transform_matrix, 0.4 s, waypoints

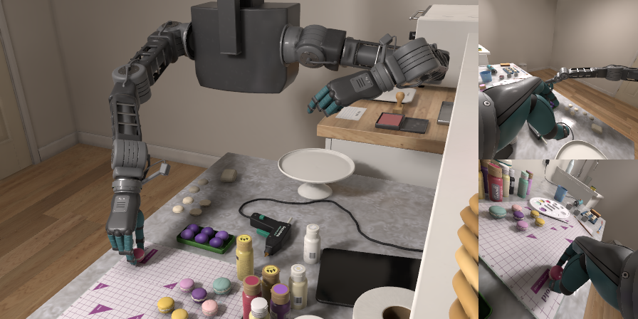R 738 48 24, -1 9 -100, 97 25 1, 16, tips 15 25 124, 15 69 125, 6 44 70, -10 40 62. L 403 372 294, -31 -62 -72, -83 55 -12, 32, tips 15 -14 124, 15 -79 126, 6 -44 74, -10 -40 66. Base. Camera 1382 612 637, -82 -38 -43, -41 91 -3
right matrix: -0.253 0.967 -0.011 0.738 0.963 0.253 0.091 0.048 0.091 0.012 -0.996 0.024; gripper: 0.016; thumb: 0.015 0.025 0.124; index: 0.015 0.069 0.125; middle: 0.006 0.044 0.070; ring: -0.010 0.040 0.062
left matrix: -0.467 -0.828 -0.310 0.403 -0.558 0.548 -0.624 0.372 0.686 -0.118 -0.718 0.294; gripper: 0.032; thumb: 0.015 -0.014 0.124; index: 0.015 -0.079 0.126; middle: 0.006 -0.044 0.074; ring: -0.010 -0.040 0.066
base: 0.000 0.000 0.000

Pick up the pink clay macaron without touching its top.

right matrix: -0.270 0.963 -0.003 0.736 0.959 0.269 0.089 0.049 0.087 0.021 -0.996 0.081; gripper: 0.001; thumb: 0.015 0.035 0.122; index: 0.016 0.059 0.123; middle: 0.006 0.044 0.066; ring: -0.010 0.041 0.058
left index: 0.015 -0.079 0.125
